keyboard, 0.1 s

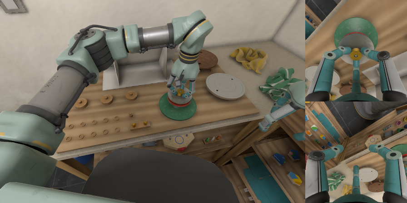R 333 308 178, 0 100 0, -66 0 76, 72, tips 0 -43 146, 38 22 146, -38 22 146. L 112 394 381, -1 100 -1, -99 -1 -11, 28, tips 0 21 147, 19 -11 147, -19 -11 147. Base. Head 8 50. Camera 1357, 0 77 64, 100 0 0

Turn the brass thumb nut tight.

L> f1 e11 x15 thumb 0 -4 -2 index -6 4 -2 middle 0 0 -2
